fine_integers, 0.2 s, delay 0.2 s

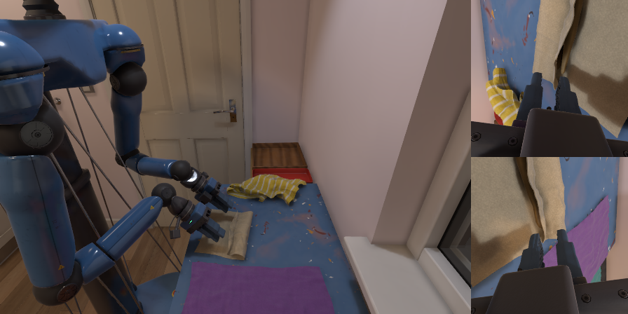R 375 -30 885, 72 -7 -69, 68 -7 73, 20. L 393 113 885, 72 -7 -69, -69 7 -73, 20. Base. Camera 494 -612 1504, -7 87 -48, 100 6 -5
37510,-2965,88544,18135,16421,7047,2022,39268,11299,88472,-16664,18410,-7919,2026,0,0,0

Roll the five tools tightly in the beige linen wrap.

37702,-2965,91065,18900,17174,6211,2422,39532,11194,90980,-17387,19166,-7045,2426,3,3,-1
